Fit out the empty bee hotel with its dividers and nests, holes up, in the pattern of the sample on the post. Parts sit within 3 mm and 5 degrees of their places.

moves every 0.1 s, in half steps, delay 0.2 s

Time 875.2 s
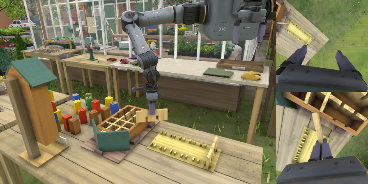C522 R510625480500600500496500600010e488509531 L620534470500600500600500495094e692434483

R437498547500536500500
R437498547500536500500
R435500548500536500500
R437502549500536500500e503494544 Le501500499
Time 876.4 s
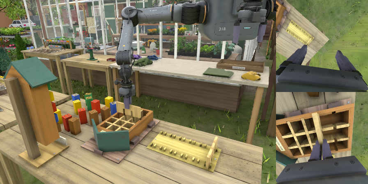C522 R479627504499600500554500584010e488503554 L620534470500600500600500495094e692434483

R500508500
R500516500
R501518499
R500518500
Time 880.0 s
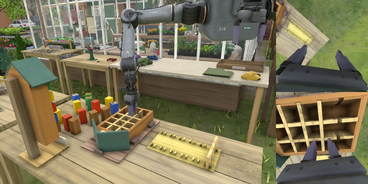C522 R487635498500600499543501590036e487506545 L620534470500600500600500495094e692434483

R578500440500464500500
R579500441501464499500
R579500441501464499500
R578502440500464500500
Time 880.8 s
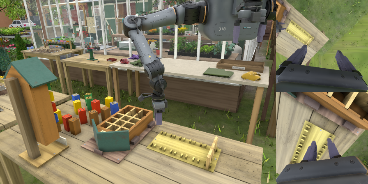C522 R522635471500600500487500599036e491514519 L620534470500600500600500495094e691434483

R578502443500464500500e540512420
R579502441500464500500
R576502441500466500500
R576502441500464500500
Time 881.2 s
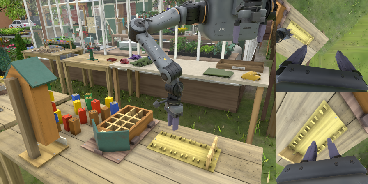C522 R540635458500600500460500592036e499518502 L620534470500600500600500495094e691434483

R579502441500464500500
R581504440499464499500
R576504441500464500500
R575506442500466500500e575504440
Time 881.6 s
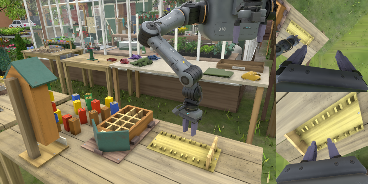C522 R557636444500600500436500577036e511522486 L620534470500600500600500495094e691435483

R574506444500468500500
R558506456500476500500
R540508470500486500500
R520506486499492501500
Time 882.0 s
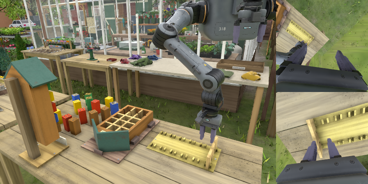C522 R574637432500600501419500558036e528523472 L620534469500600500600500495094e691434483

hold
R497500500499500499500
R499500499
hold
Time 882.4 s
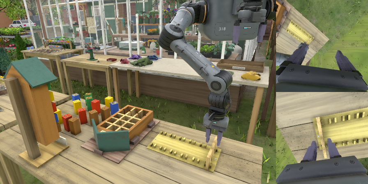C522 R578638429500600500416500554036e534525469 L620534470500600500600500495094e691434483

R501504501
R504524507
R508546514
R507554513
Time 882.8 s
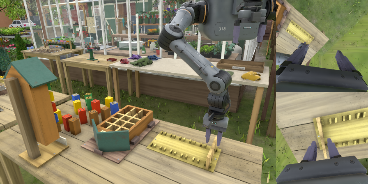C522 R578639429500600500416500554036e534525469 L620534470500600500600500495094e691434483

R501548504
R499528499
hold
hold
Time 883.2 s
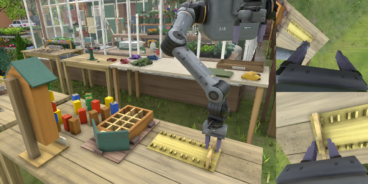C522 R579650431500600500416500554036e537531470 L620534470500600500600500495094e691434483

hold
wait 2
R501500499500500500464
hold
hold
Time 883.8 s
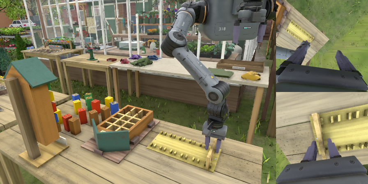C522 R579650431500600500416500554036e538532470 L620534470500600500600500495094e691434483

hold
hold
hold
hold
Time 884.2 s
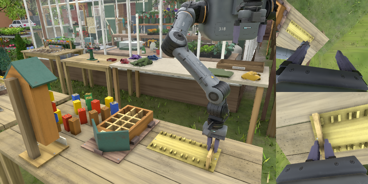C522 R579650431500600500416500554012e538532470 L620534470500600500600500495094e691434483

hold
R500486500
R500462500
R488444508500506500500
R470440526501516501500
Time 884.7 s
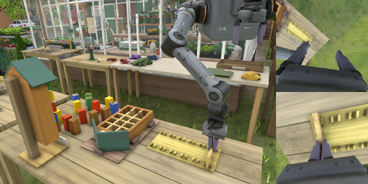C522 R579649431500600500416500554010e537531470 L620534470500600500600500495094e691434483

R449450545501524501500e431464529
R436466558500530500500
R428478569501536499500
R426482570501538499500
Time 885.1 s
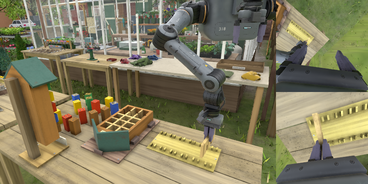C522 R573637436500600500422500563010e526524474 L620534470500600500600500495094e692434483

R425482569500536500500
R426482570500536500500
R426484570500538500500
R425484569501538499500
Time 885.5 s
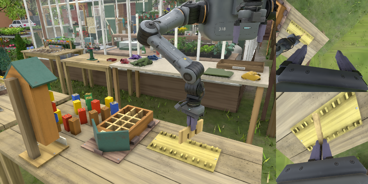C522 R556632452500600500443500582010e508520489 L620534470500600500600500495094e692434483

R425484569501536499500
R425484569501536501500
R426486570501536501500
R425488569500536500500
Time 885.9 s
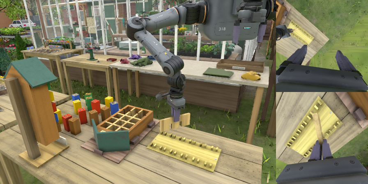C522 R539628467501600500469501595010e495516509 L620534470500600500600500495094e692434483

R423488570500536500500
R423488570500536500500
R426490570500538500500
R425490569500538500500
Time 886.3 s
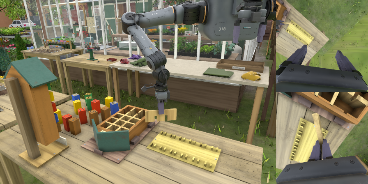C522 R522625483500600500497500600010e488510530 L620534470500600500600500495094e692434483

R423492570500536500500e503474588 Le500500500
R423496570500536500500e508478581
R425500569500536500500e511480570
R425504569501536501500e511484558
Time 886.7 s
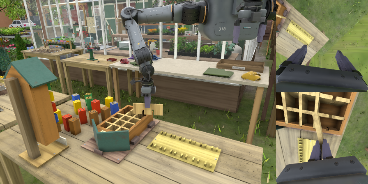C522 R505623499500600500526500597010e488503551 L620534470500600500600500495094e692434483

R439512558500530500500
R457522539500520500500
R475520521500510500500
R491510508
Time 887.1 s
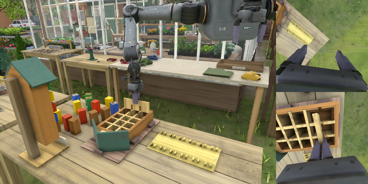C522 R490624514500600500550500586010e490499564 L620534470500600500600500495094e692434483

hold
hold
hold
hold
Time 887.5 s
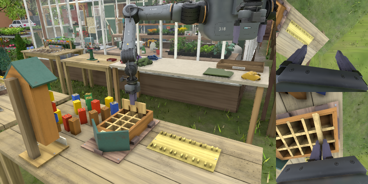C522 R487627517500600500554500584010e490499563 L620534470500600500600500495094e692434483

R500504497
R501510499
R500514500
R499518501
R500518500
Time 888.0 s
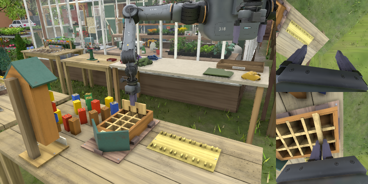C522 R487629516500600500554500584010e490500562 L620534470500600500600500495094e692434483

R500520500
R500522500
R500524500
R500524500
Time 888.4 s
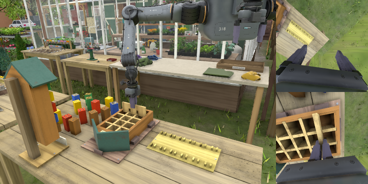C522 R486633516500600500554500584010e489501559 L620534470500600500600500495094e691434483

R500524500
R500524500
R500524500
R500524500
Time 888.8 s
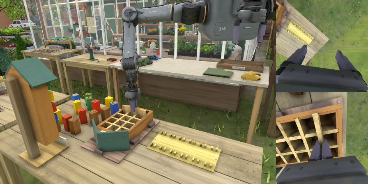C522 R487639516500600500554500584010e488503554 L620534470500600500600500495094e691434483

R500524500
R500520500
R500518500
R500510500
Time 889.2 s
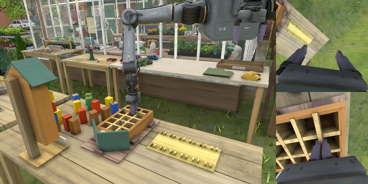C522 R487644516500600500554500584010e487506548 L620534470500600500600500495094e691434483

hold
hold
R500500500
R500500500500500500526
hold
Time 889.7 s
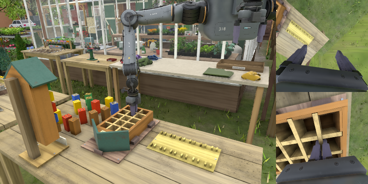C522 R487646516500600500554500584010e487507546 L620534470500600500600500495094e691434483

hold
hold
hold
hold
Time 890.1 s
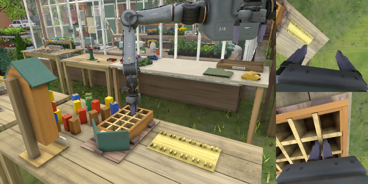C522 R487646516500600500554500584020e487507546 L620534470500600500600500495094e692434483

R500496500
R500474500
R500446500
R499428501e507462560 Le500500500
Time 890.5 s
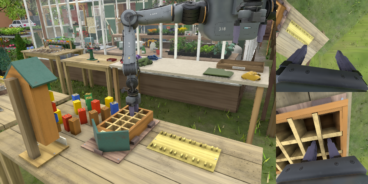C522 R487646516500600500554500584036e487507546 L620534470500600500600500495094e692434483

R499422501e510464560
R500434500
R501456499
R500478500
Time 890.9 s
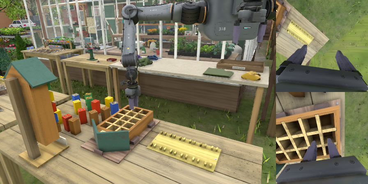C522 R487631517500600500554500584036e489499559 L620534470500600500600500495094e692434483

hold
hold
hold
R500500500 B498498500
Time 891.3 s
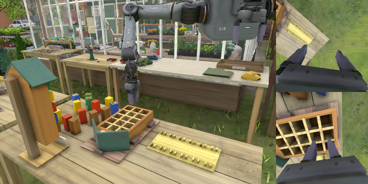C522 R487625516500600500554500584036e490497563 L620534470500600500600500495094e691434483

B495492501
B490484503
B484475504
B478467505
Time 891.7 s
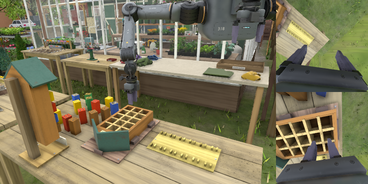C522 R485625518500600500554500584036e489497564 L619534471500600500600500496094e690434484

B474460507
B471454508
B468450509
B466447509
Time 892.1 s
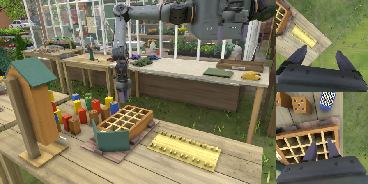C522 R470625526500600500552500585036e475497571 L605534482500600500600500497094e678434495

B465445509
B465445509
B466446510
B468449509
